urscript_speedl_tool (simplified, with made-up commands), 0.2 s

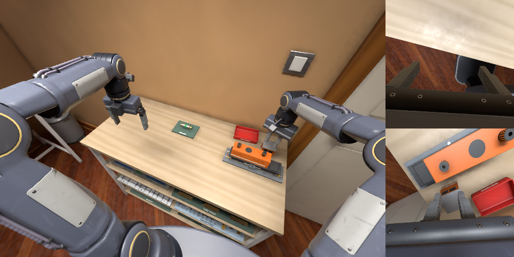R 349 545 441, 0 100 0, -70 0 71, 29. L -235 419 430, 0 100 0, 97 0 -25, 110. Base. Camera 683, 0 72 69, 100 0 0

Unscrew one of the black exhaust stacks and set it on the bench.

right: speedl(in_tool([0.060, -0.012, -0.013, 0.00, 0.00, 2.04]), a=5)
right: rq_move(187)
left: speedl(in_tool([-0.001, -0.002, 0.000, 0.00, 0.00, 0.00]), a=5)
left: rq_move(0)
set_base([0.000, 0.000, 0.00])
